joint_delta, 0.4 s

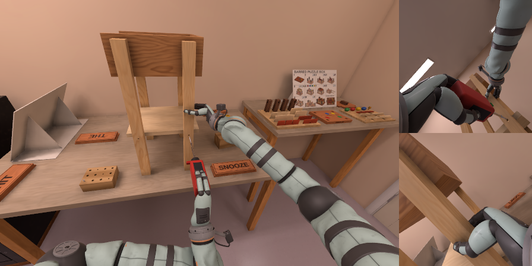R joints 68 38 -32 73 63 -19 94, 755 -91 1045, 34 94 0, 94 -34 0, 28, tips 11 18 104, 12 58 105, 3 59 105. L joints 72 10 -89 89 -21 -131 143, 505 -92 933, 100 -1 1, 1 1 -100, 37, tips 14 -14 104, 18 -63 105, 4 -64 105. Torso joints 169. Base. Head -11 21. Camera 206 -19 1302, 81 -18 -56, -19 -98 4

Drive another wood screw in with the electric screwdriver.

R497497506500491495506485t505536484i505473489m501485495 L501501500497499502502485t501480496i499512498m500507499 B500500500
